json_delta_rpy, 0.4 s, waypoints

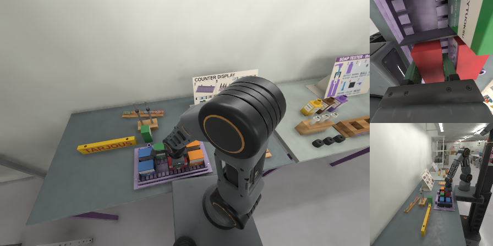R 270 162 74, 0 -1 -100, 100 9 0, 44. Base. Camera 14 157 709, 61 -8 -79, -13 -99 0

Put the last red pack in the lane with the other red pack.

{"arm": {"position": {"x": 0.0, "y": 0.2, "z": -0.8}, "grip": 0.63}, "base": {"forward": 0.1, "left": 0.0, "turn_left": 0.0}}
